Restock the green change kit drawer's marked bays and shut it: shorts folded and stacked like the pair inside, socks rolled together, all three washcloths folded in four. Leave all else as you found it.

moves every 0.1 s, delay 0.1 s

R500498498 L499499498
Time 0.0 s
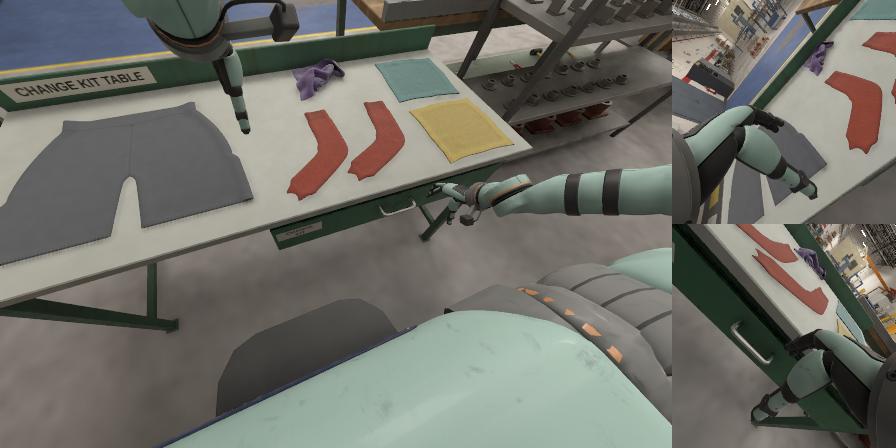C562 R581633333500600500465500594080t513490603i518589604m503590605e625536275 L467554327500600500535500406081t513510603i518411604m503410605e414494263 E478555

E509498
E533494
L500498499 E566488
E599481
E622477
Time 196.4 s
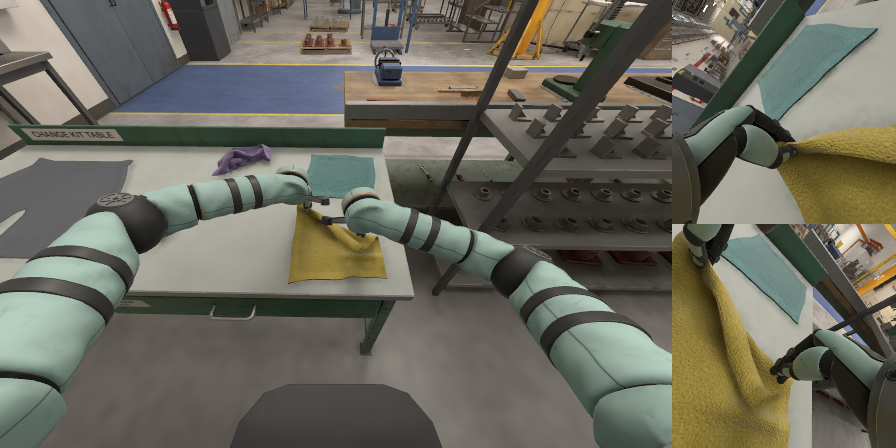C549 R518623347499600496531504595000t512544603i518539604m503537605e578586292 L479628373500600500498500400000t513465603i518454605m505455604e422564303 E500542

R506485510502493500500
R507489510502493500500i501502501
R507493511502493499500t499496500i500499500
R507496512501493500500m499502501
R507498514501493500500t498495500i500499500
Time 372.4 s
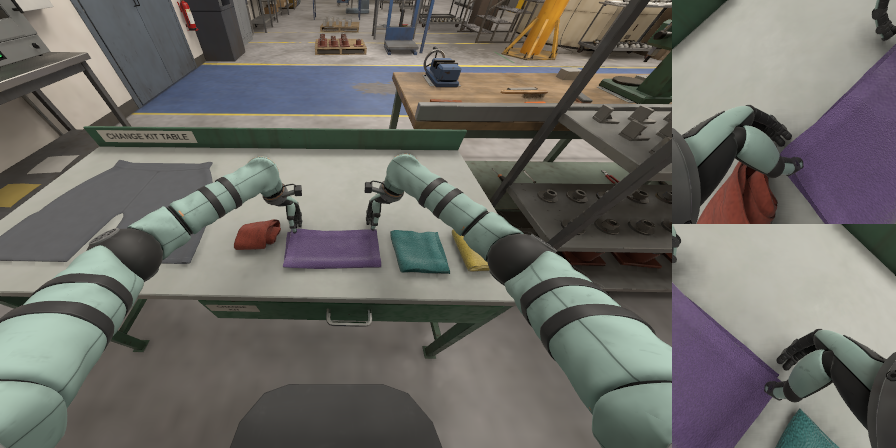C549 R528629360481587455492544590028t513519604i517560605m503560605e576581295 L471629358517588455489456411028t513481605i518440605m503440605e416577298 E500542

R500490506515503496500 L500490507515497504500i500499500
R499486505514502496500 L500485506514498504500t500501500
R499482504513502495500t500499500i500501500m500501500 L501482504513498505500m500499500
R500481503512502495500 L501481503512498505500
R500482502511501496500 L501482501511499504500
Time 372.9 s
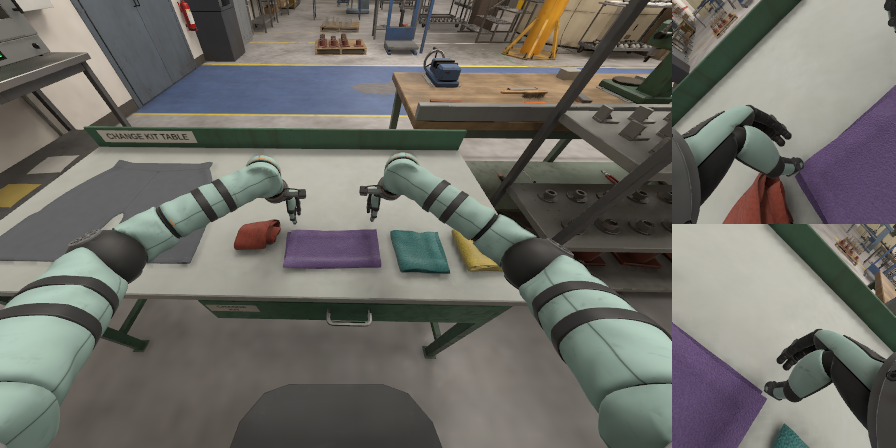C549 R528623365487597481499519598029t513518604i517560605m503560605e582581293 L471623363512597481495481402029t513482605i518440605m503440605e411576296 E500542

R500486501508501497500 L501486500508499503500
R499491499504501498500 L500491499504499502500
R500495499 L500496499
hold
hold
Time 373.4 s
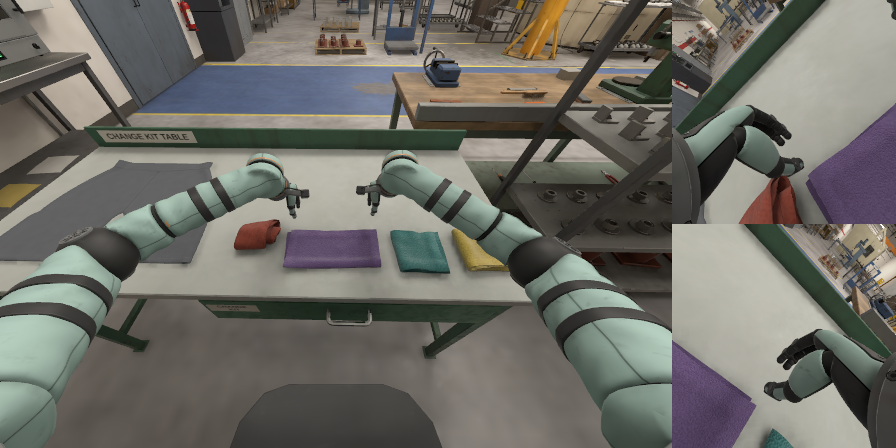C549 R528618366491599491501509600030t513518604i517561605m503561605e584580293 L471618364509599491497491400030t513482605i518440605m503439605e409574296 E500542

hold
L497493498502500501500i500499500
R500498498501500500500 L493487496503500501500t500502500i500498500m500498500
L486478494504500502500i500498500
L479469492506500503500t500502500i500498500m500498500
R499498498500498500500 L473466491509499504500t500503500i500497500m500497500
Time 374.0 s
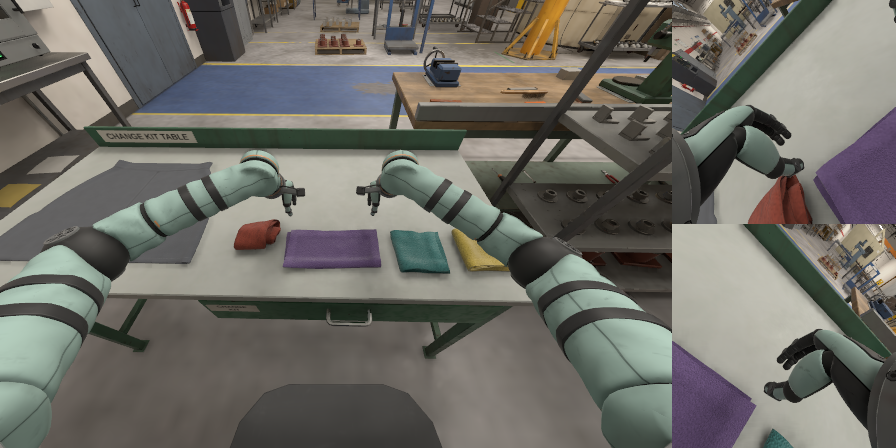C549 R528618366491599492501508600030t513518604i517561605m503561605e584580292 L468613363507600495497495400032t512483604i518438605m503438605e405572295 E500542

R497497496500496500500t500499500i500501500m500501500 L468468490509499505500i500498500
R494496494501493500500 L464473489506500504500t500503500i500498500m500498500
R491495492502490500500t500498500i500502500m500502500 L461480489503500502500
R489495490503487500500m500502500 L458485490i500499500
R487495489503485499500t500497500i500502500m500503500 L456487491
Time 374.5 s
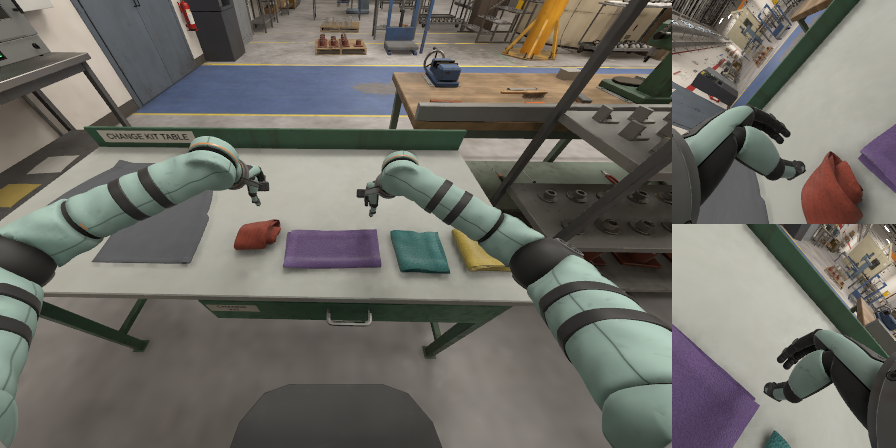C549 R525617364492599492491507599032t513517604i517562605m503562605e585581292 L449598359501600509498509400039t512486604i518435605m503435605e389564286 E500542

R486495489502485499500 L454488491
R485496489502484500500t500497500i500502500m500502500 L452490490
R485496489503484500500i500502500 L455492491
R485497489503485500500t500498500i500503500m500502500 L461494492
R484498490502485500500t500498500 L472497494
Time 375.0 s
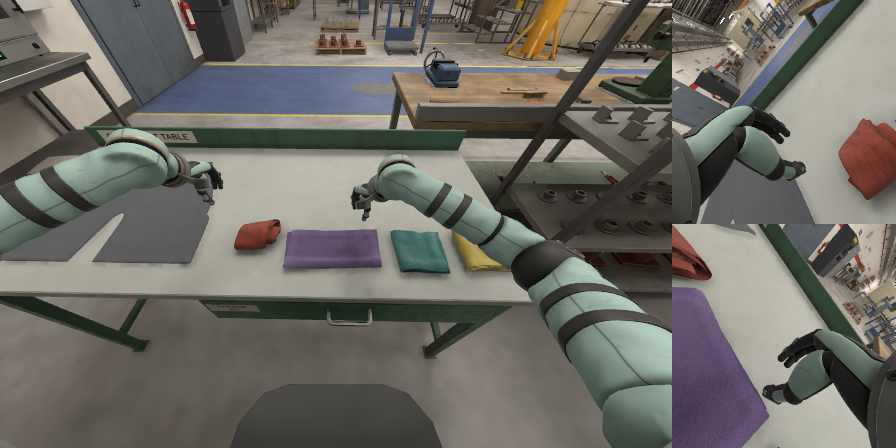C549 R517616359496600496462502592038t512514604i517565605m503565605e585581292 L424593355501600509498509400039t512487604i518435605m503435605e375556270 E500542

R484498490502485500500t500498500i500502500m500502500 L483498497
R484498490503485500500t500498500i500502500m500502500 L492499498
R483498491503485500500t500498500i500502500m500502500
R483498491502484500500t500498500i500502500m500502500
R483498491502484500500t500498500m500502500
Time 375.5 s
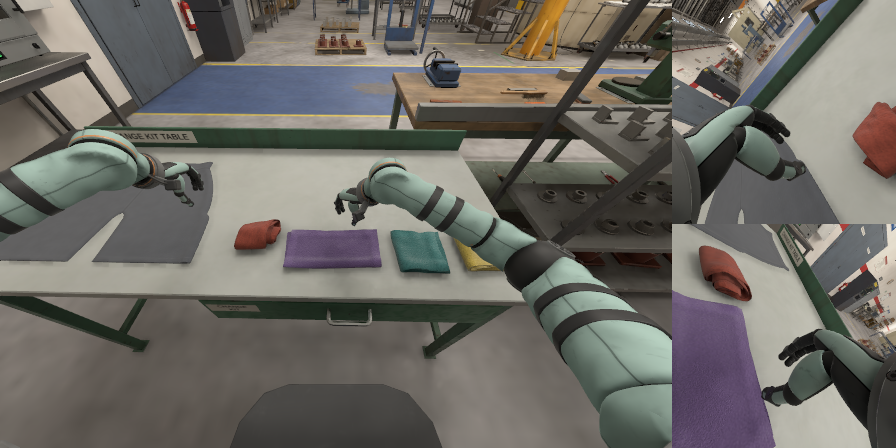C549 R507615354497600500435498576044t512511604i517568605m503568605e582582293 L414593353501600508498508400039t512487604i518435605m503435605e372553264 E500542

R482499491502485500500i500501500 L501498499
R482499491501485500500
R481501492501484500500
R480503492500484500500
R479504492500485500500
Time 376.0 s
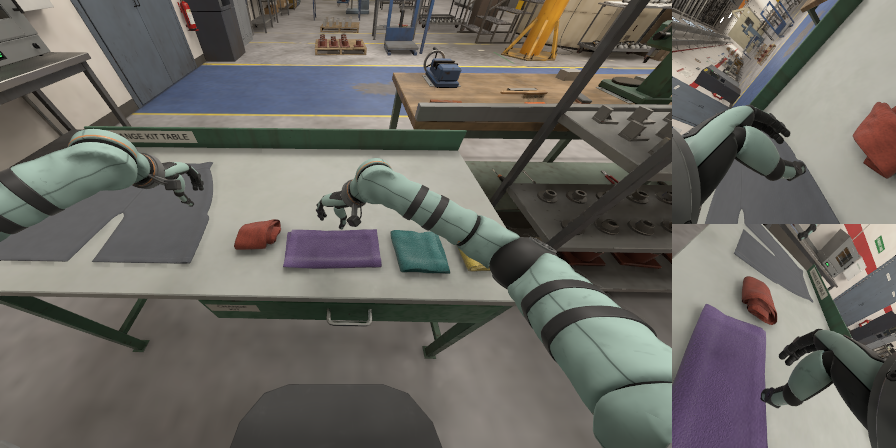C549 R497616350498600502416497555047t512509604i517569605m503569605e577582295 L414593353501600508498508400039t512487604i518435605m503435605e372553264 E500542

R479505492500485501500
R478507493500485501500
R478509493500485500500
R477509493500484500500
R477509493500484500500
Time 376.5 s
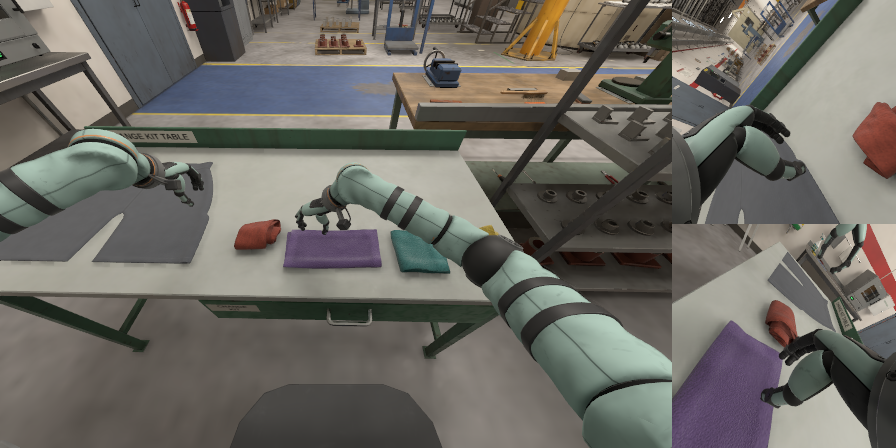C549 R484620347497600501404497528047t512509604i517569605m503570605e565583296 L414593353501600508498508400039t512487604i518435605m503435605e372553264 E500542

R479509494500486500500
R482508494500489500500
R487505496501492501500
R493502497501495501500
R498500498500498500500
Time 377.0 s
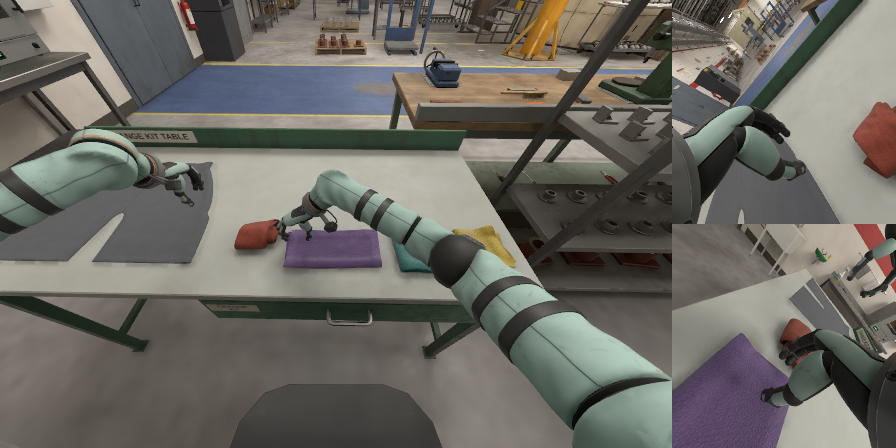C549 R473626344497600500400497504047t512509604i517569605m503570605e552583296 L415593353501600508498508400039t512487604i518435605m503435605e372553264 E500542

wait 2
L501498499
hold
R501499499
R501501499
R501506500
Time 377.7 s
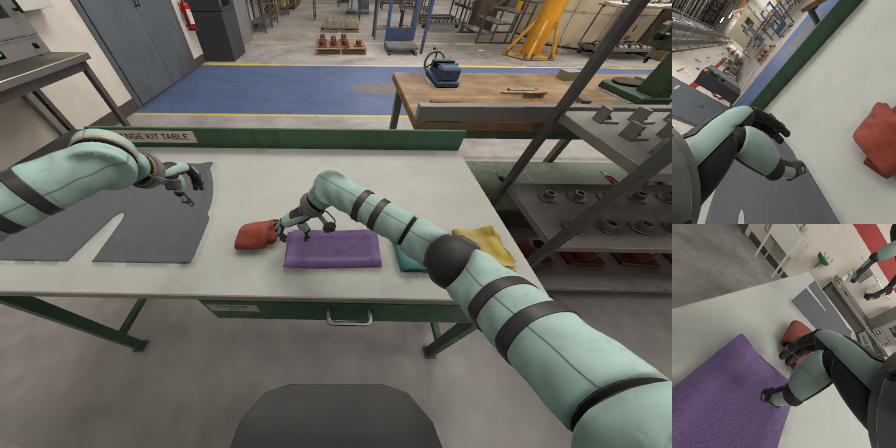C549 R472626344497600500400497502047t512509604i517569605m503570605e550583296 L415593353501600508498508400039t512487604i518435605m503435605e372553264 E500542

R501511500
R501513500
R501514501
R501511501
R501507500
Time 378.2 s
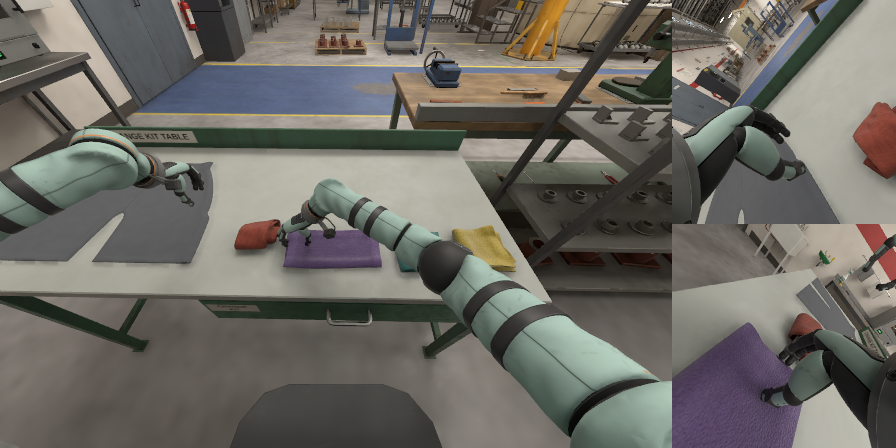C549 R472634345497600500400497502047t512509604i517569605m503570605e547585295 L415593353501600508498508400039t512487604i518435605m503435605e372553264 E500542

R501505499t500501500
hold
hold
Rt500504500i500497500m500497500
Rt500506500i500495500m500495500
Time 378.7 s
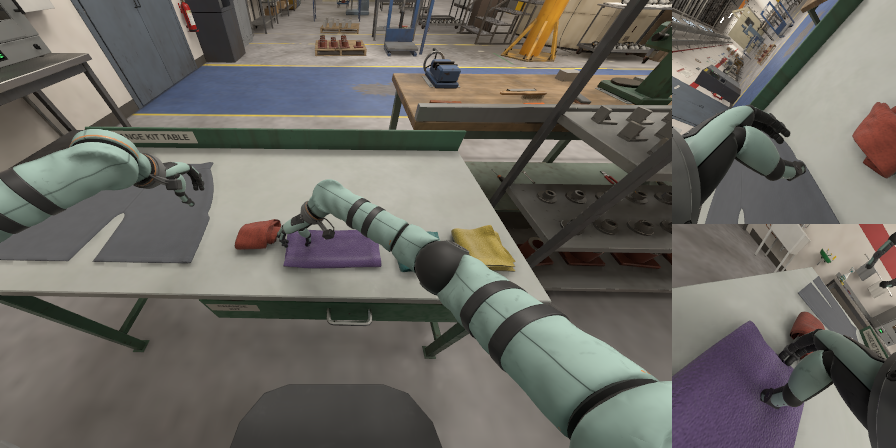C549 R472634346498600500400498502048t513509604i518569605m503569605e546585296 L414593354501600508498508400039t512487604i518435605m503435605e372554265 E500542

Rm500495500
Ri500495500m500495500
Ri500495500m500495500
Ri500495500m500495500
Rt500501501i500495500m500495500
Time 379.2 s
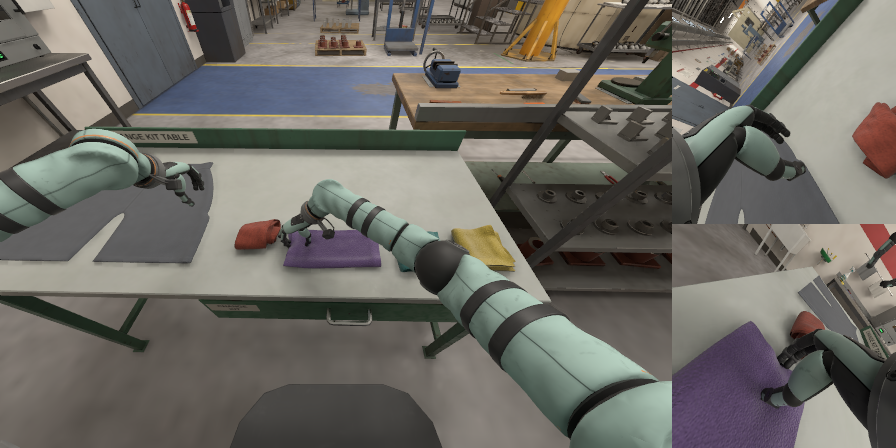C549 R472634346498600500400498502040t513509604i517562605m503562605e546585296 L414593354501600508498508400039t512487604i518435605m503435605e372554265 E500542

Ri500495500m500495500
Ri500495500m500495500
Ri500495500m500495500
Ri500495500m500495500
Rt500502500i500495500m500495500
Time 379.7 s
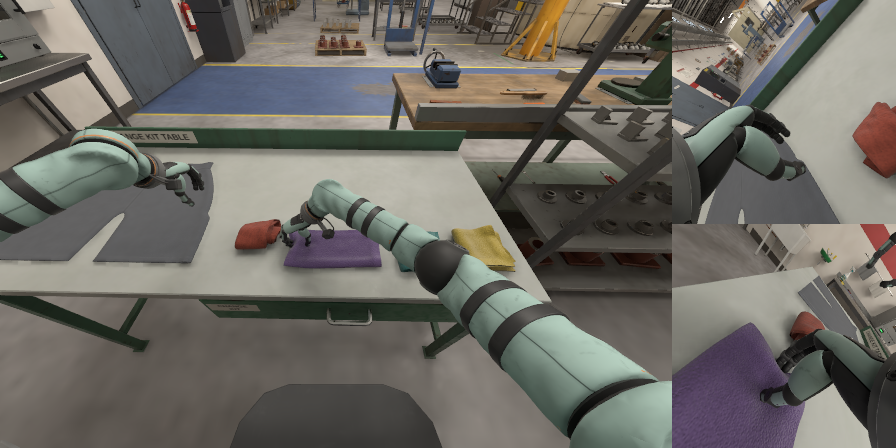C549 R472634346498600500400498502033t513509605i517555605m503555605e546585296 L414593354501600508498508400039t512487604i518435605m503435605e372554265 E500542

Ri500494500m500495500
Ri500494500m500495500
Ri500494500m500494500
Ri500493500m500494500
Ri500493499m500494500
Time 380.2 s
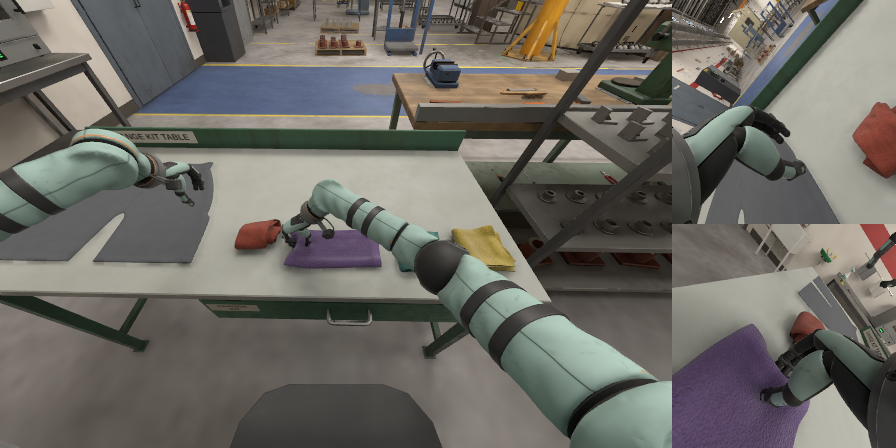C549 R472634346498600500400498502026t513509604i517547606m503547606e546585296 L414593354501600508498508400039t512487604i518435605m503435605e372554265 E500542

Ri500492498m500494499
Rm500494500
Rt500512499i500495498m500498498
Rt501527495i499487494m501494496
Rt503541487i497480488m501490493
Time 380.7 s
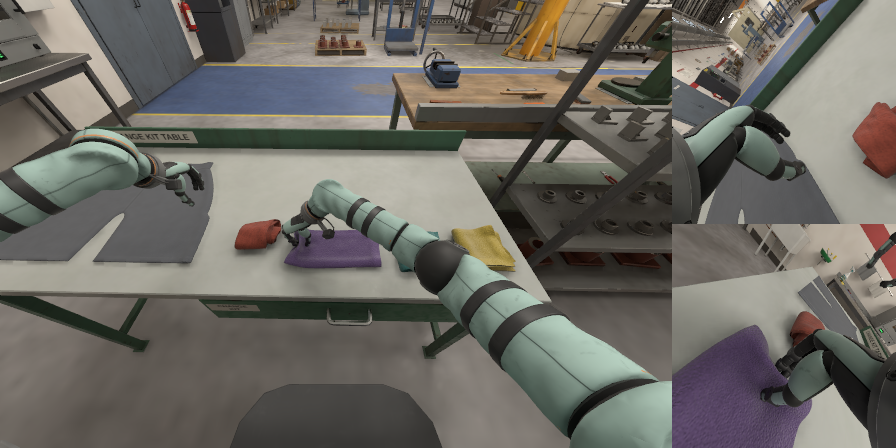C549 R472634346498600500400498502015t513511604i517538604m503539604e546585296 L414593354501600508498508400039t512487604i518435605m503435605e372554265 E500542

Rt504541484i497479486m501488493
Ri497480486m501488494
Rt505538484i497479486m501487494
Rt505538483m501488493
Rt505540482
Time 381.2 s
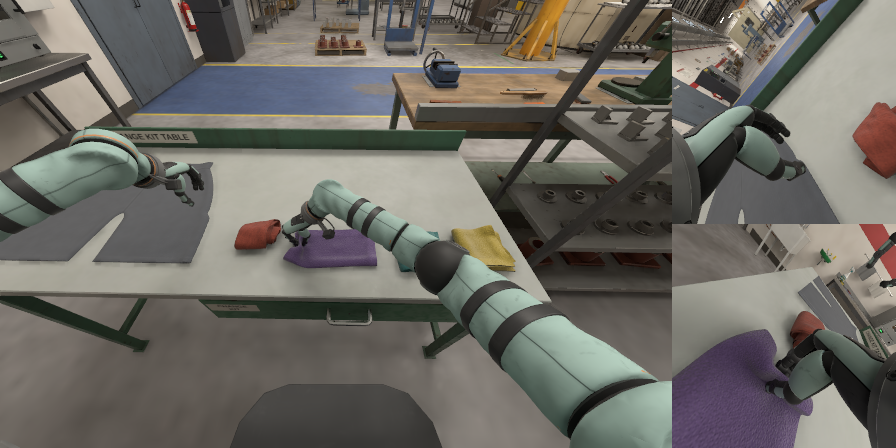C549 R472634346498600500400498502004t513519604i517535603m504537604e546585295 L414593354501600508498508400039t512487604i518435605m503435605e372554265 E500542

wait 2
Rt505541481
R501503499
R502501499
R503497498500500502500i496479485
R505491498500500504500
R507484499500500505500
R507480498500500505500
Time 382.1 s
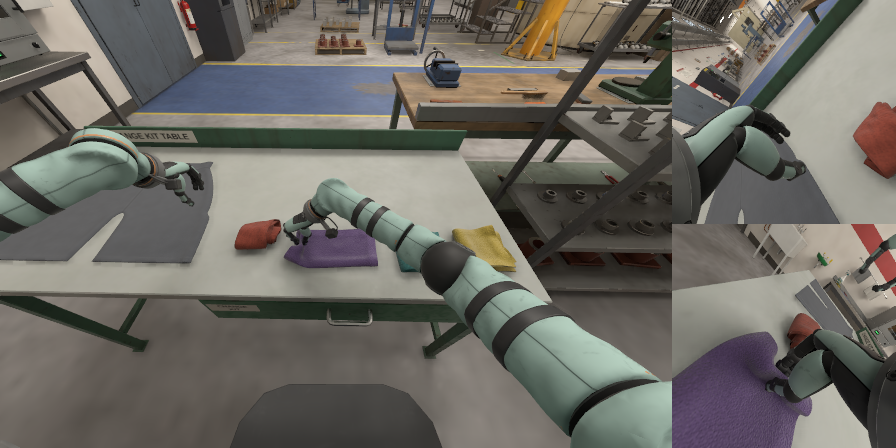C549 R473632345494600500400494502004t513520604i518536603m504538605e549585295 L415593353501600508498508400039t512487604i518435605m503435605e372553264 E500542

R507480498500500504500
R505485499500500503500
R503491499500500502500
R502495499
R501497499500500501500
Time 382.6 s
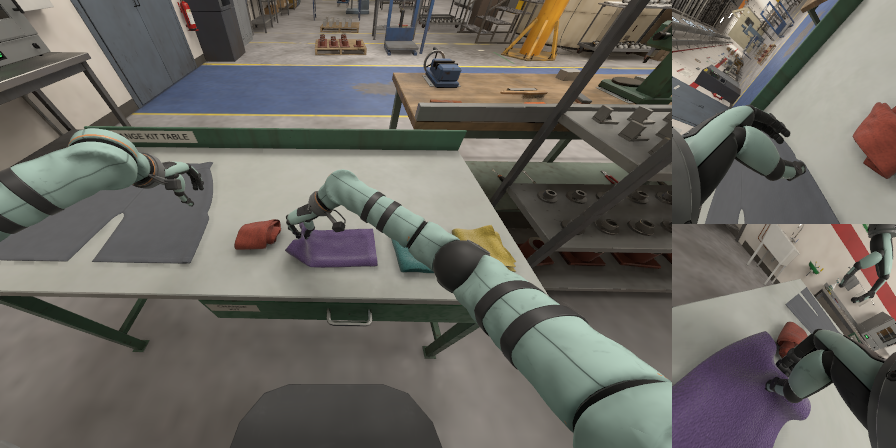C549 R475625345489599500401489502004t513521604i518537604m504538605e554585296 L414593353501600508498508400039t512487604i518435605m503435605e372553264 E500542

hold
hold
hold
R503497499500500501500
R505495499500500502500
R508492499500500503500
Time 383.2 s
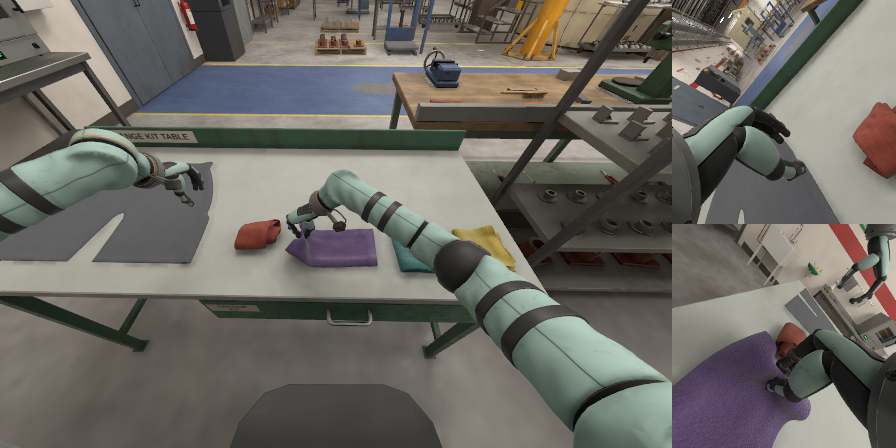C549 R476624345487599500401487502004t513521604i518537604m504538605e555586295 L415593353501600508498508400039t512487604i518435605m503435605e372553264 E500542

R511490498500500505500
R514489498500500506500
R516487499500500506500
R517489499499500507500
R517491499500500507500m502486491
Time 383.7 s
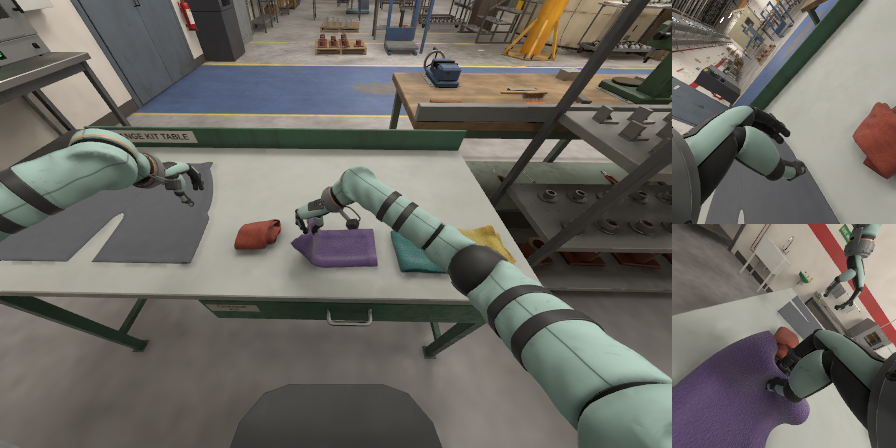C549 R481619345479598501402479502004t513521604i518537604m504539605e563588294 L415593353501600508498508400039t512487604i518435605m503435605e372553264 E500542

R518492499500500507500
R519492499500500508500
R520494498500500508500
R521495499499500508500
R520495499499500508500
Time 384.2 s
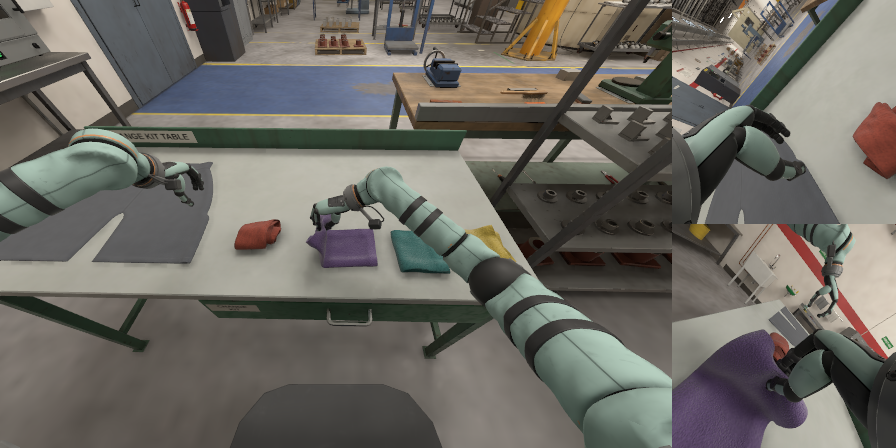C549 R491615345465594501406465502004t513522604i518538604m503539606e572592290 L414593353501600508498508400039t512487604i518435605m503435605e372553264 E500542

R520496499500500508500
R520499499500499507500
R519501499500499507500
R518503498500500507500
R519506498500500506500
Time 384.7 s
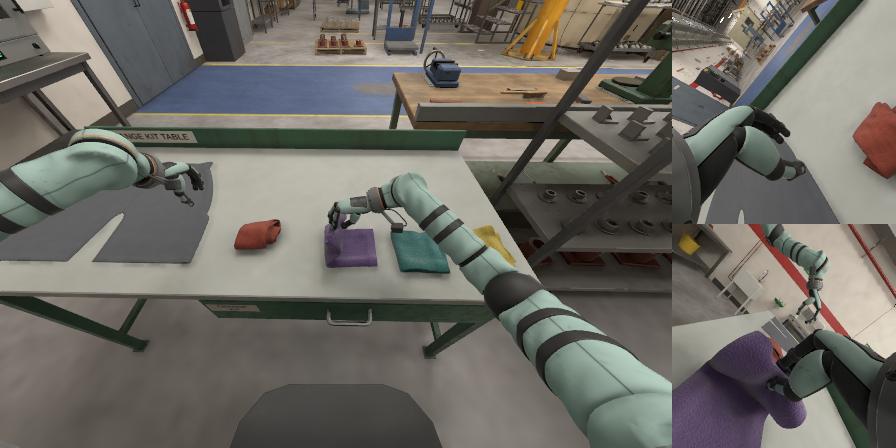C549 R501614345452588501412452501004t513522604i518538604m503540606e579597285 L414593353501600508498508400039t512487604i518435605m503435605e372553264 E500542

R519508499500500506500
R518510499500500507500
R517511498500500506500
R516511499500500505500
R514511499500500504500
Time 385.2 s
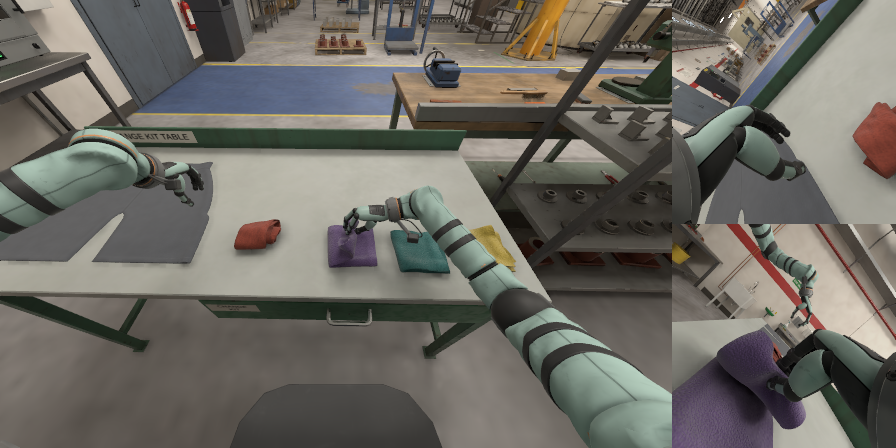C549 R510620344442582501418442502003t513523604i518539604m503540606e582602279 L414593354501600508498508400039t512487604i518435605m503435605e372553264 E500542

R512512499
R510512499500500501500
R509510499500500501500
R506507498
R503504498
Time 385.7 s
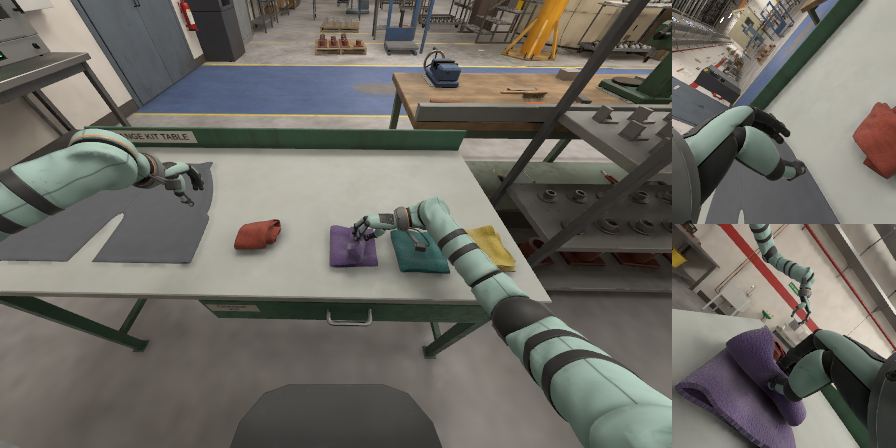C549 R516627344439579501421439501003t513523603i518539604m503540607e582604277 L414593354501600508498508400039t512487604i518435605m503435605e372553264 E500542

R502501499
hold
hold
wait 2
R500498499500500499500t504537482
R500497499500500497500t503530488i497485491m502493493
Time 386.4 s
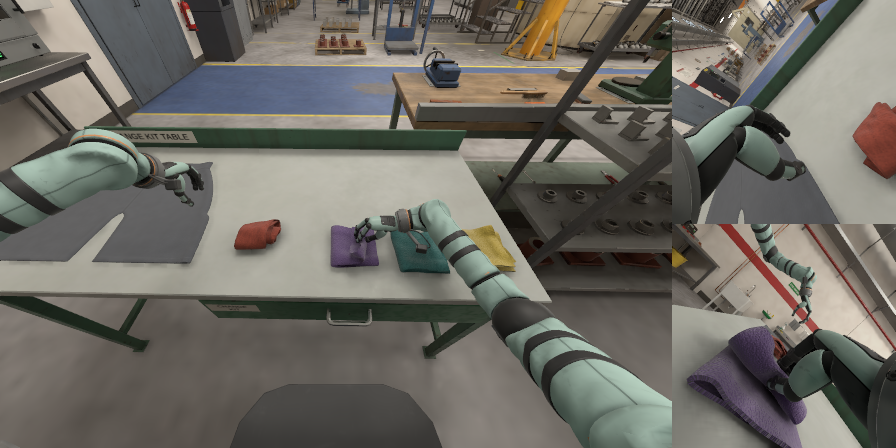C549 R517628344439579501421439501003t513523603i518539604m503540606e582604277 L414593354501600508498508400039t512487604i518435605m503435605e372553265 E500542

R501496499500500495500t501512498i500504500m501507498
R502497499500500494500t500499501i500517502m501516499
R501497499500500496500t499495501i500519500m500514499
Rt499493501i499517499m500514499
Rt499495500i499508499m500507500
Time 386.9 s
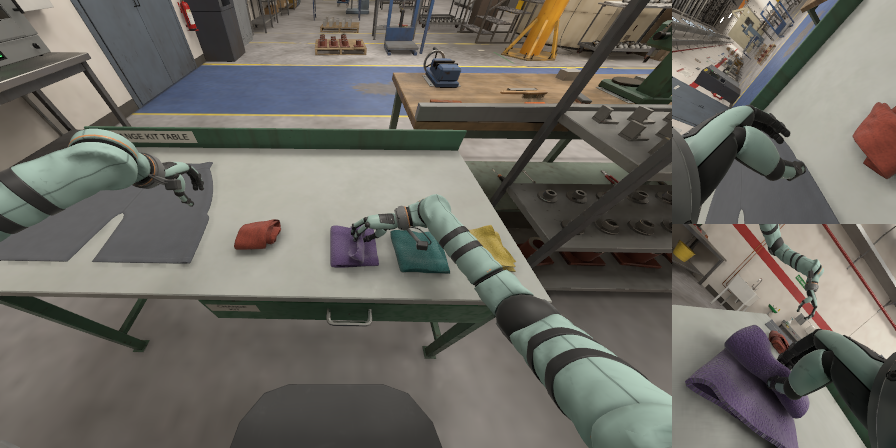C549 R517628344446584501416446502016t513524604i518552606m504553605e584602278 L414593354501600508498508400039t512487604i518435605m503435605e372553265 E500542

Rt500499500i500502500m500502500
Ri500498501
hold
Ri500499500
hold
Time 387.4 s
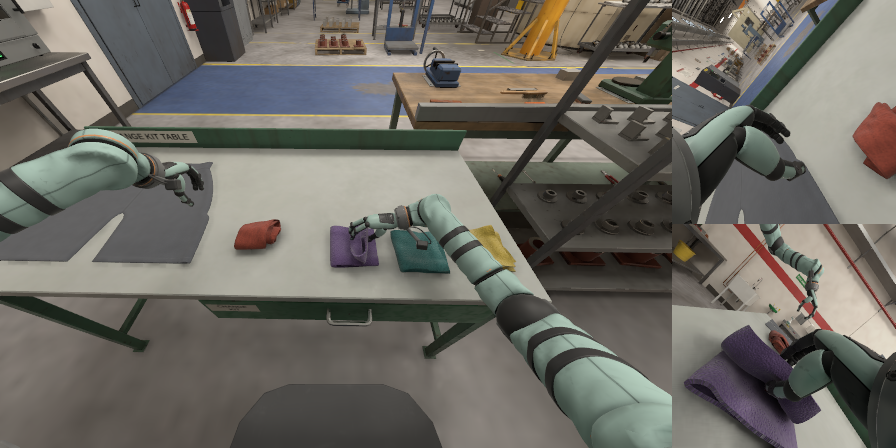C549 R517627344446584501416446502027t513520604i518559606m504559605e584602278 L414593354501600508498508400039t512487604i518435605m503435605e372553264 E500542

R502499499500500499500
R504500499500500498500
R508501498500500495500
R511502498500500493500
R512502499500500492500
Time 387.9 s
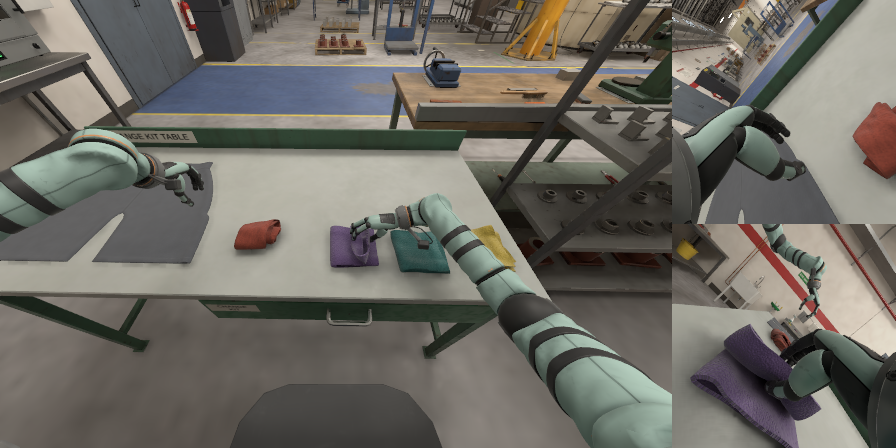C549 R519628344449586501414449502026t513520604i518559605m504559605e585602278 L414593354501600508498508400039t512487604i518435605m503435605e372553264 E500542

R512501499500500490500
R512500499501500489500
R511499499500500488500
R511498499500500486500
R510498499500500485500
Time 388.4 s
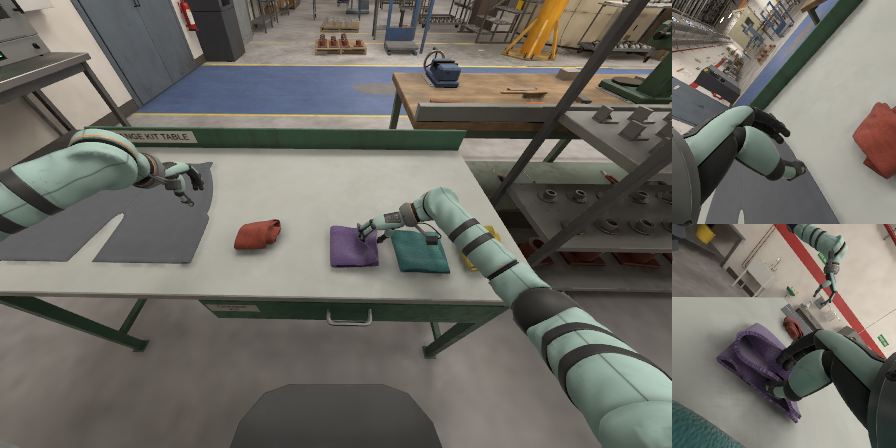C549 R526630344467594501406467502026t513520604i518559605m504559605e590598279 L414593354501600508498508400039t512487604i518435605m503435605e372553265 E500542

R508498499500500486500
R507497499500500487500
R506496499500500491500
R506495499
R505491499
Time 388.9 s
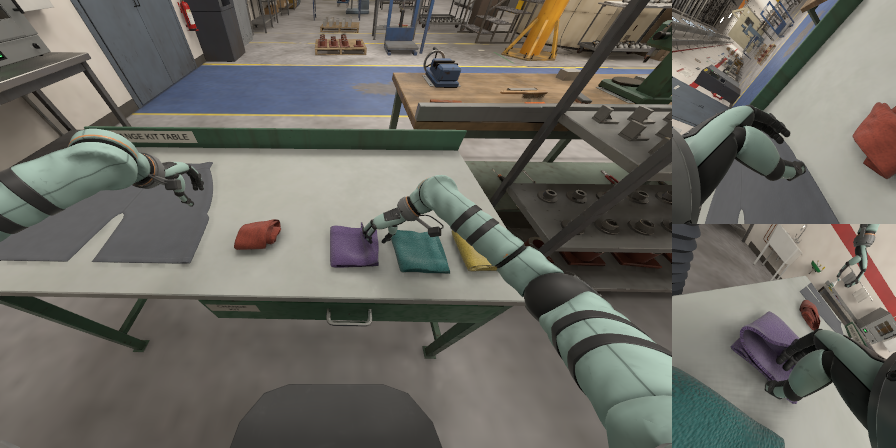C549 R531629344491600500400491502026t513520604i518559605m504559605e593591282 L414593354501600508498508400039t512487604i518435605m503435605e372553264 E500542

R505487499
R505484499
R504482499500500500500
R502481499
R502483499
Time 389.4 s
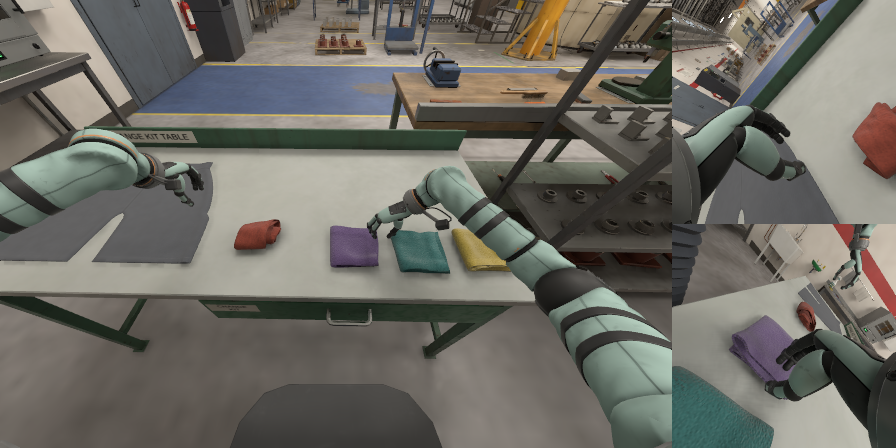C549 R533623344491600500400491502026t513520604i518559605m504559605e595588283 L414593353501600508498508400039t512487604i518435605m503435605e372553264 E500542

R501487499
R500491499
hold
R501498499
hold
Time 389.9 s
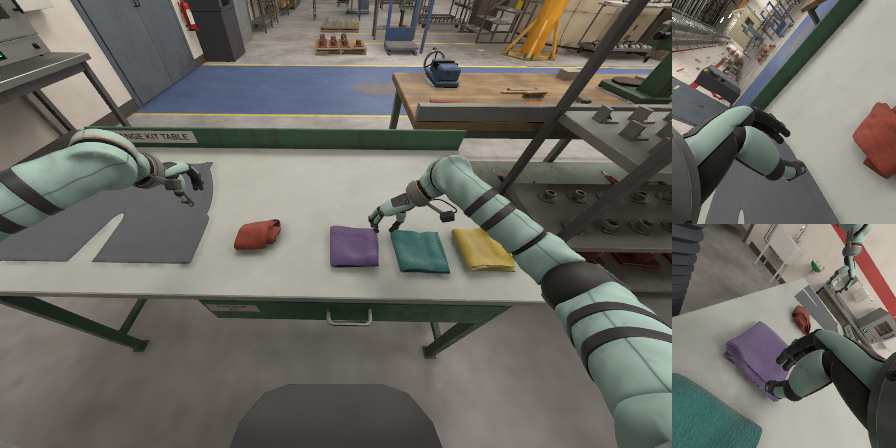C549 R534617344491600500400491502026t513520604i518559605m504559605e596585284 L414593354501600508498508400039t512487604i518435605m503435605e372553264 E500542

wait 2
B494503500
B484509500
L499497496501500500500 B473515500
B463519500
B455523500
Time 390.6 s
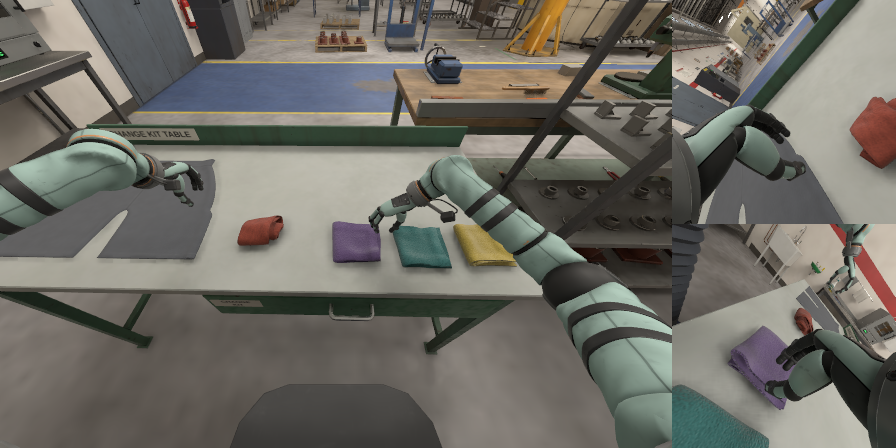C550 R533618343491600500400491502026t513520604i518559605m504559605e595585281 L414593352500600508498508400039t512487604i518435605m503435605e370553261 E500542

B450527500
B447529500
B445529500
B446529500
B451527500
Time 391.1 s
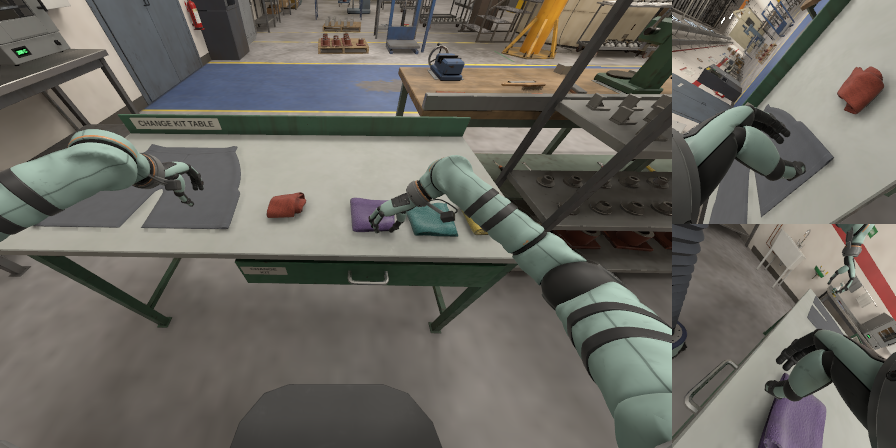C549 R534617344491600500400491502026t513520604i518559605m504559605e597585284 L414593353500600509498509400039t512487604i518435605m503435605e372553264 E500542

B457523500
B465518501
B474513500
B485508500
hold
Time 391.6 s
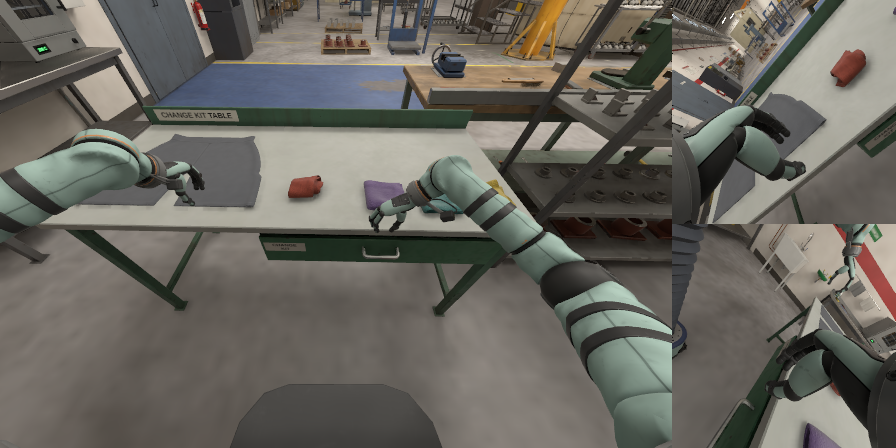C549 R534617345492600500400492502026t513520604i518559605m504559605e597585286 L415593355501600509498509400039t512487604i518435605m503435605e373554267 E500542

hold
hold
hold
hold
hold
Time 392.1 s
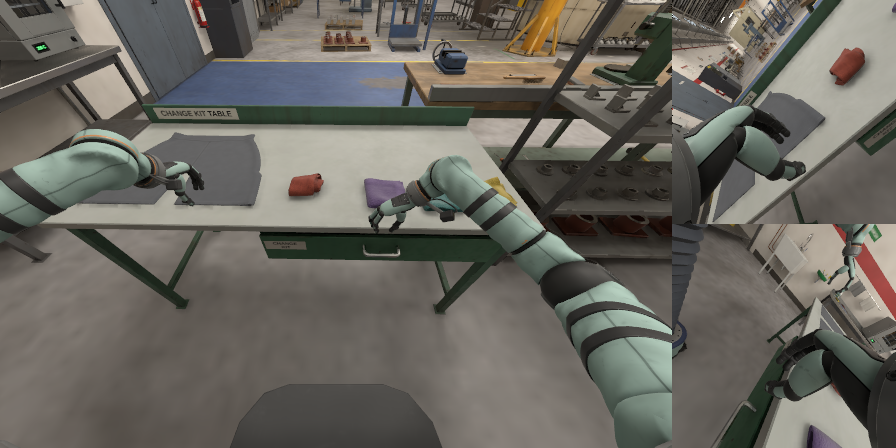C550 R533617344491600500400491502026t513520604i518559605m504559605e596585283 L414593353500600508498508400039t512487604i518435605m503435605e371553264 E500542

L500498498
hold
hold
hold
Rt502501500i500502500
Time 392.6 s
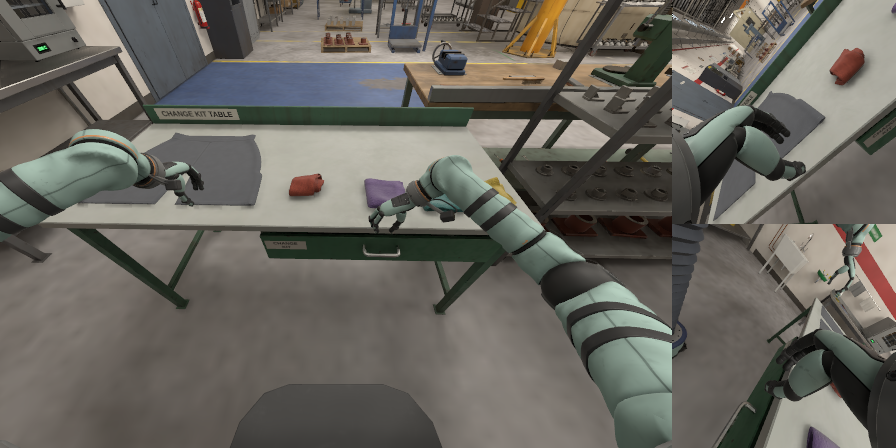C549 R534617344491600500400491502026t513520604i518559605m504559605e596585284 L414593354500600509498509400039t512487604i518435605m503435605e372553264 E500542

Rt518507500i501513501m500507502
Rt537525491i502533496m500527504
Rt541542477i504549485m500554493
Rt525552464i504546478m500555484
Rt499547465i502527483m500538482
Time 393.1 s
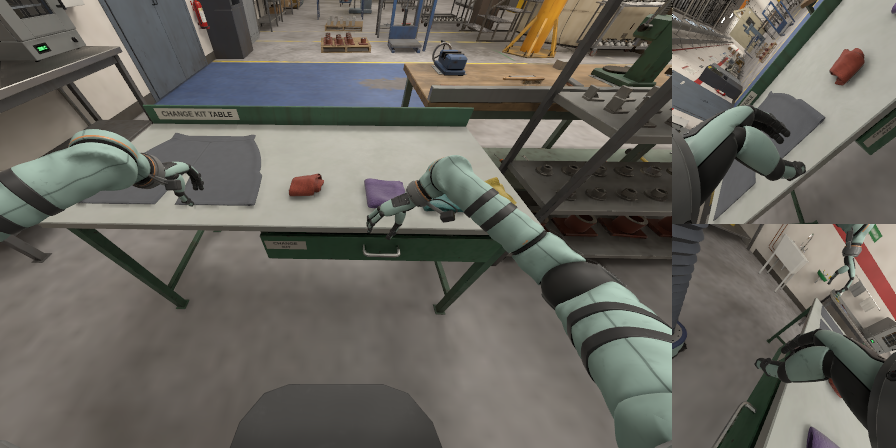C549 R534617344491600500400491502035t548540598i520590603m503586609e596585284 L414593354500600509498509400039t512487604i518435605m503435605e372553264 E500542

Rt490530477i501511491
Rt495512489i500501498
Rt497503498i499489506m500496503
Rt501499501i498470510m501478510
Rt501497503i498459503m501459507
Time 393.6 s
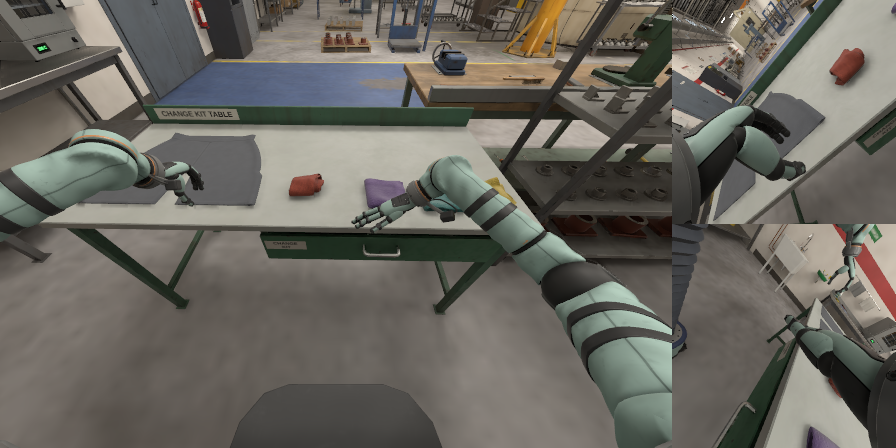C549 R534617344491600500400491502020t552585563i522614588m503623592e596585284 L414593354500600509498509400039t512487604i518435605m503435605e372553264 E500542

Rt503496503i498464496m501455498
Rt501497502i499481494m500471494
Rt502498501i500492496
Rt501499501m500496497
hold
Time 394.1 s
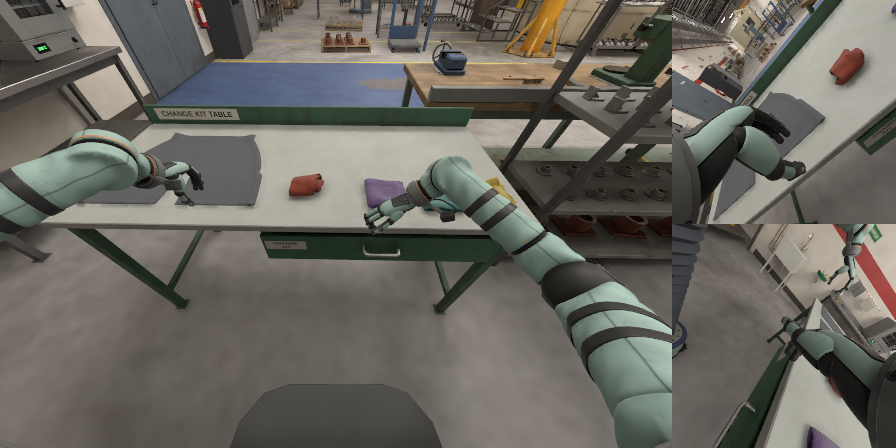C549 R534617344491600500400491502000t553581566i519569589m504573595e596585284 L414593354500600509498509400039t512487604i518435605m503435605e372553264 E500542

Re501495502
Re508481505
Re512469507
Re511466508
Re507466508
